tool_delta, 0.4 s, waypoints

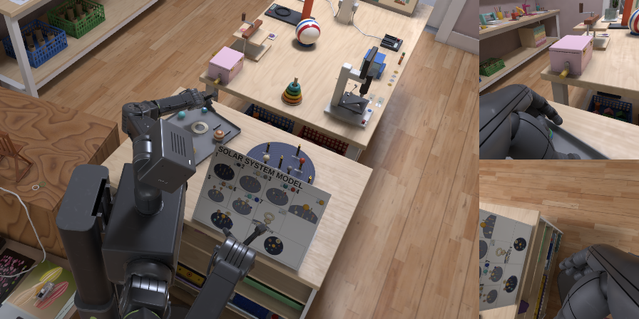R 87 985 613, -27 47 84, 53 80 -28, 81, tips 13 -10 103, 18 89 104, 3 90 105, -11 90 102, -24 88 86. L 17 1359 1520, 55 82 16, 29 0 -96, 25, tips 12 -13 105, 13 -65 105, 5 -37 63, -8 -34 55, -18 -33 50. Base. Camera 1444, 7 74 67, 100 -10 0

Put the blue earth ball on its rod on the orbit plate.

R500500500t500500500i500500500m500500500r500500500l500500500 L451448510508501489500t500500500i500500500m500500500l500500499 B500500500
